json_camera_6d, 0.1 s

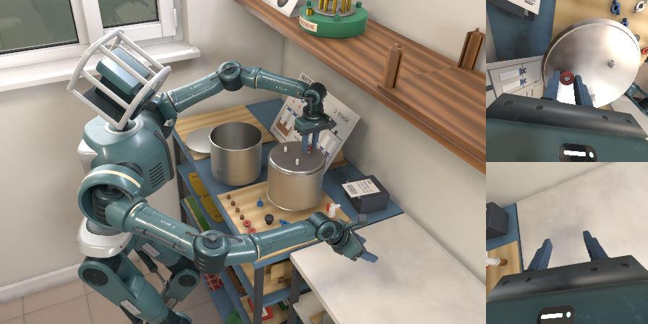R 358 253 1309, 73 40 55, 27 57 -78, 60. L 234 -52 1597, 0 80 59, -91 25 -34, 27. Base. Camera 1108, 0 -81 -59
{"right": {"position": [0.358, 0.253, 1.309], "rotation": [0.623, -0.718, -0.310, 0.268, 0.569, -0.777], "gripper": 0.060}, "left": {"position": [0.234, -0.052, 1.597], "rotation": [0.421, 0.541, -0.728, -0.907, 0.249, -0.340], "gripper": 0.027}, "base": [0.000, 0.000, 0.000]}

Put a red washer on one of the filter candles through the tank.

{"right": {"position": [0.358, 0.253, 1.309], "rotation": [0.623, -0.718, -0.311, 0.268, 0.569, -0.777], "gripper": 0.060}, "left": {"position": [0.234, -0.050, 1.598], "rotation": [0.421, 0.541, -0.728, -0.907, 0.249, -0.340], "gripper": 0.017}, "base": [0.000, 0.000, 0.000]}
